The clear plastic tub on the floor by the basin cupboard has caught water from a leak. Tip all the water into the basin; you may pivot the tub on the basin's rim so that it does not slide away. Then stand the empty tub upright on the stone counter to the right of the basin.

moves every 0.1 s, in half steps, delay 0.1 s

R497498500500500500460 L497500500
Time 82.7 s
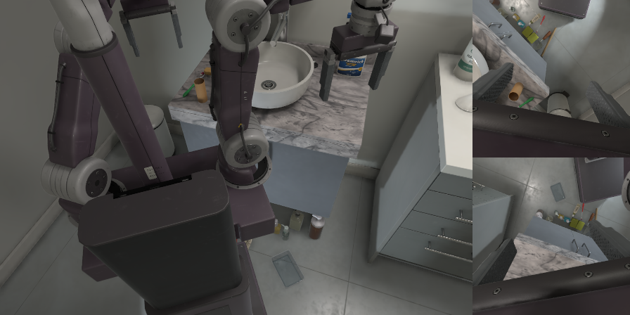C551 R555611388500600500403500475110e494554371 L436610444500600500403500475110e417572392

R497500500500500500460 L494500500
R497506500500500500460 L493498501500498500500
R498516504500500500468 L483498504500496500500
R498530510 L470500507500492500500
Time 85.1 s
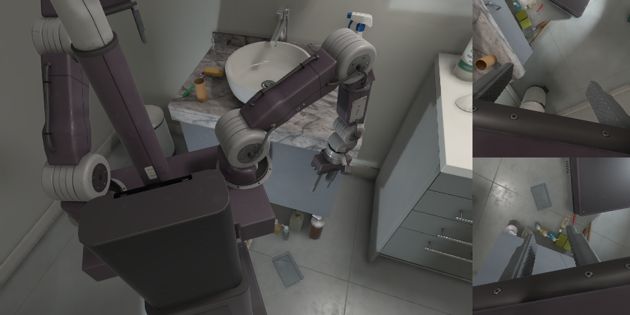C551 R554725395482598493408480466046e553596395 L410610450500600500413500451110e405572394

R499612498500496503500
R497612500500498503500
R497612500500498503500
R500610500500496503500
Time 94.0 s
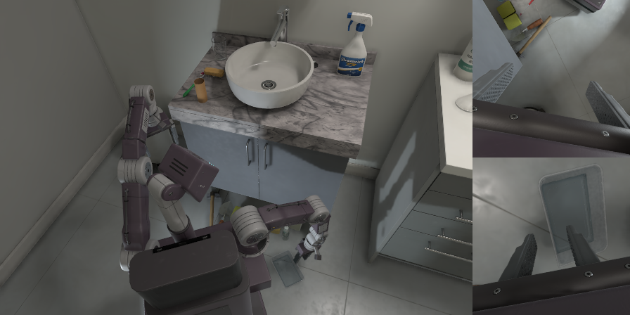C551 R553888395476596490411473462046e555760396 L409721450500600500413500451110e405683394

R487552497
R485558497
R486556496
R488548495
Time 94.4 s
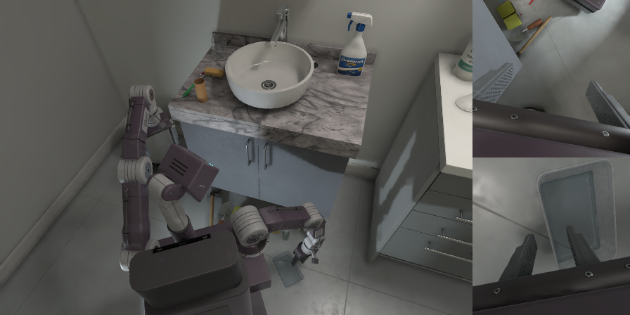C551 R551899394475596489411473462046e551770395 L410721450500600500413500451110e405683394

R491536495
R495522497
R497512500
hold
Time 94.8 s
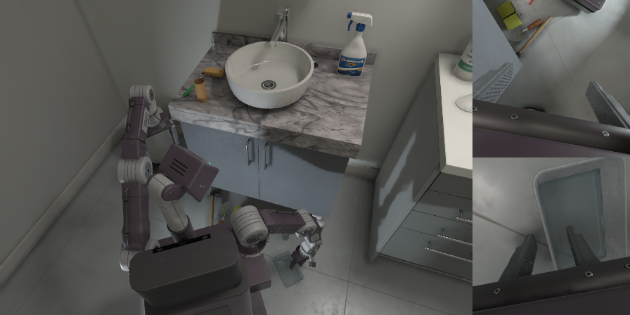C551 R549906394475596490411473462046e546780392 L410721450500600500413500451110e405683394

R500500500
hold
R500498500500500500460
R500498500500500500460
R500500500500500500460
R500500500500500500461
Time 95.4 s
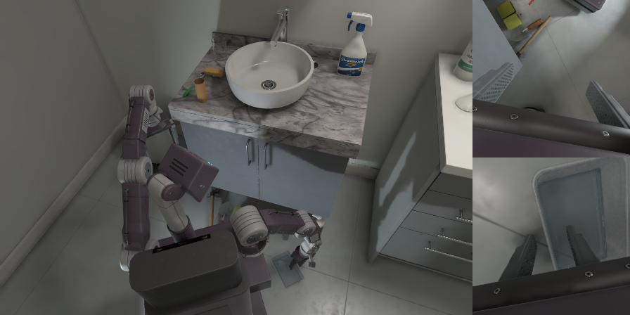C551 R549906394476596490411473462023e545781392 L410721450500600500413500451110e405683394

hold
R500498500
hold
hold
hold
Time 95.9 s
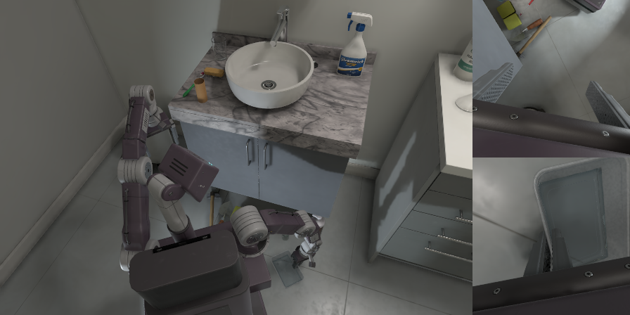C551 R549906394475596489411473462006e545781392 L410721450500600500413500451110e405683394

R500496500
R500494500
R500486500
R500476500500502500500
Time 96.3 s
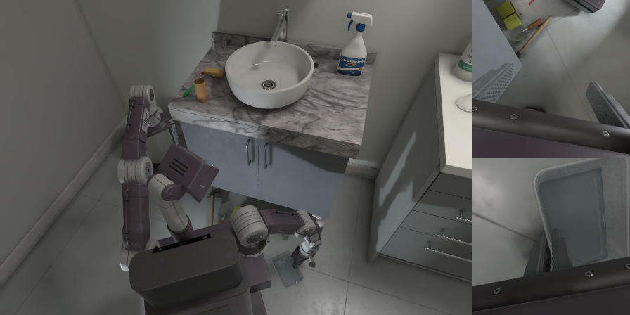C551 R549906394476596490411474462006e545780392 L410721450500600500413500451110e405683394

R498462501500504500500
R500446503500506500500
R498428504500508503500
R497414505500510503500
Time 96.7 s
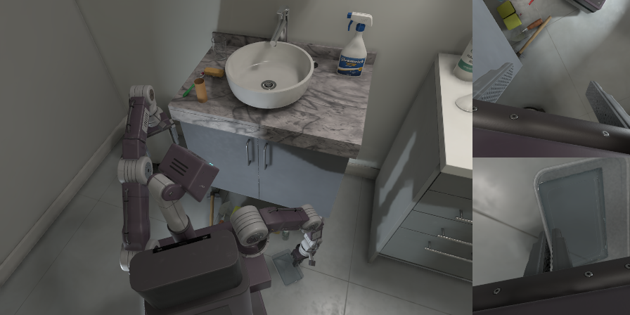C551 R549897394477597491410475465006e553767395 L410721450500600500413500451110e405683394

R497402505500514503500
R497396505500516503500
R497392505500520503500
R498390507500520503500
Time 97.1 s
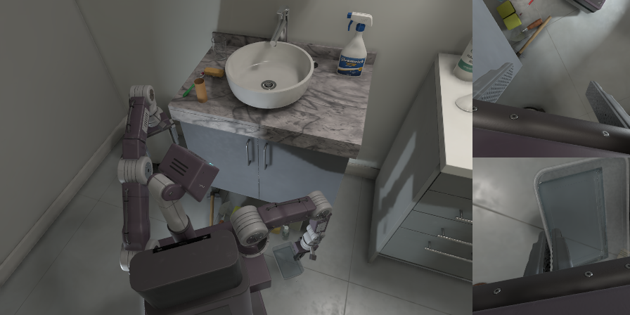C551 R549879395476597493407475474006e558750397 L410721450500600500413500451110e405683394

R500388506500522503500
R500388506500522503500
R498388504500522503500
R498388504500522503500
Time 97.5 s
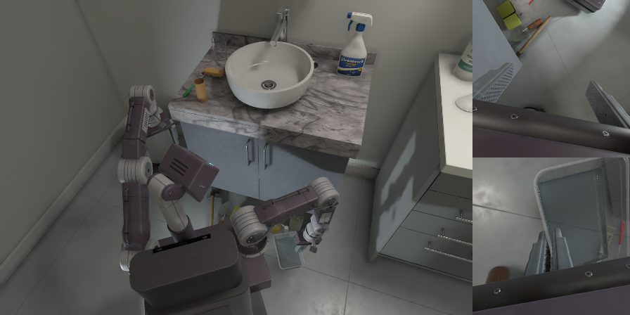C551 R549856397475597498404475489006e559727395 L410721450500600500413500451110e405683394

R500386503498522501500
R501386502500522503500
R504388499500522503500
R506388498500520503500
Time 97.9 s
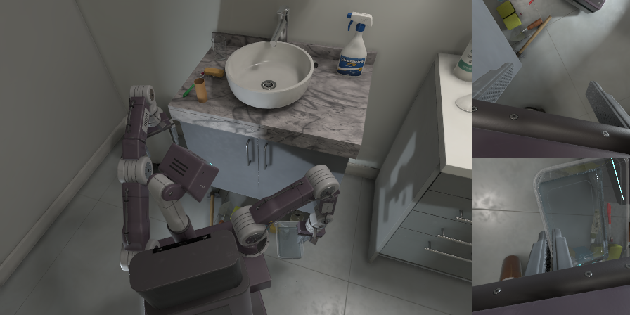C551 R549829397474597502404474507006e550699390 L409721450500600500413500451110e405683394

R506388498498520501500
R506388498498520501500
R507388496500522503500
R509388495501522502500
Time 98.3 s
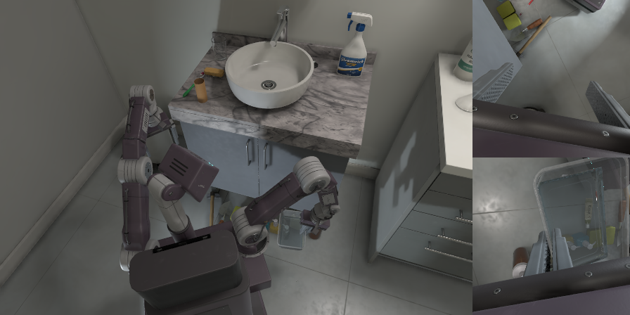C551 R551808397475597505405475519006e541685385 L410721450500600500413500451110e405683394

R507388496501520502500
R505390496498520501500
R505400496498518501500
R506414498500516503500
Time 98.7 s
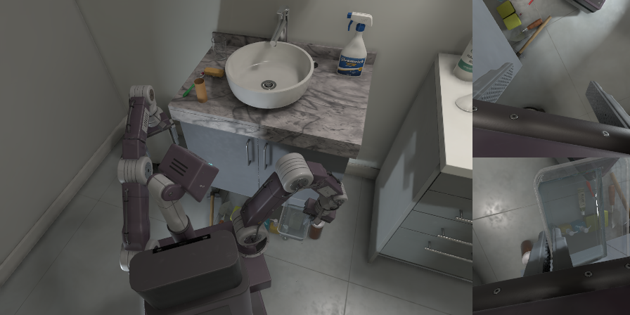C551 R552785396476597509410474534006e526673379 L410721450500600500413500451110e405683394

R506432498501512502500
R503450497500508500500
R502468499500506500500
R500482500
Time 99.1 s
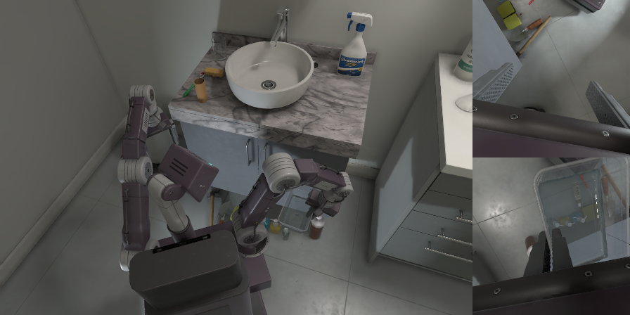C551 R553770396477597511413474543006e516669376 L410721450500600500413500451110e405683394

hold
hold
hold
R499496498
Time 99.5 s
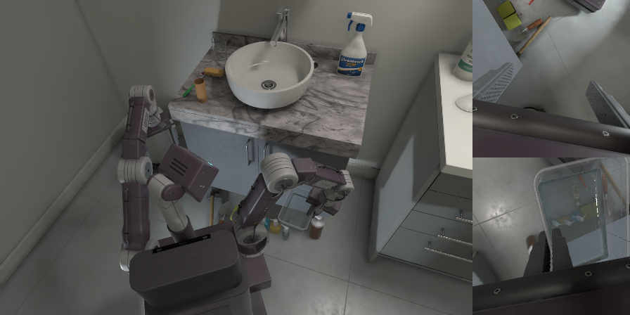C551 R553769396477597512414474543006e516669376 L410721450500600500413500451110e405683394

R499490498 L499494498e500494500
R499484498e503488500 L499486498e500486500
R500476500501500502500e503480500 L497478500e500478500
R500470500e503474500 L497472500e500472500
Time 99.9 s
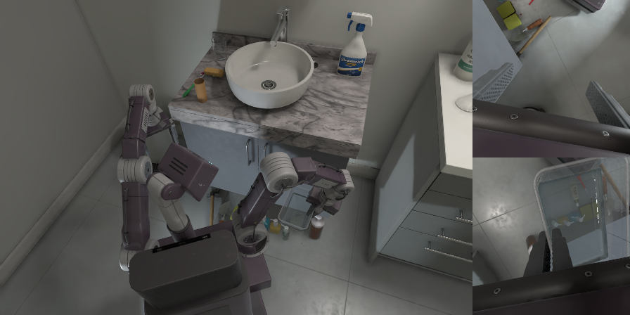C551 R553767396477597512414474543006e516668376 L410720450500600500413500451110e405681394

R499464498e503466500 L499466498e500466500
R499458498e500460500 L499460498e501462502
R499452498e498458501 L499454498e501462504
R497446500e497456500 L497448500e502470512
